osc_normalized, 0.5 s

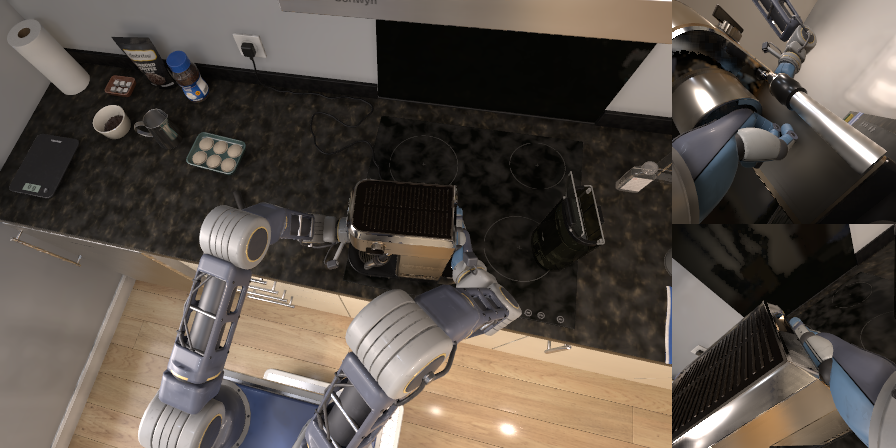R 685 -246 247, 34 92 -19, 84 -39 -38, 24, tips 46 88 62, 22 120 82, 4 129 85, -15 122 82. L 687 -178 112, 10 -85 -52, -3 52 -85, 0, tips 29 -55 86, 17 -35 52, 4 -34 54, -8 -32 49. Camera 356 -219 1095, 33 19 -93, 23 -97 -12

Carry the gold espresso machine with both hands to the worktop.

[-0.006, 0.010, 0.153, 0.000, 0.000, 0.000, 0.40, 0.000, 0.000, 0.000, 0.000, -0.011, -0.002, 0.000, 0.000, 0.000, 0.000, 0.000, 0.000, -0.002, 0.001, 0.171, 0.000, 0.000, 0.000, 1.00, 0.000, 0.000, 0.000, 0.002, -0.006, 0.007, 0.000, 0.000, 0.000, 0.000, 0.000, 0.000]
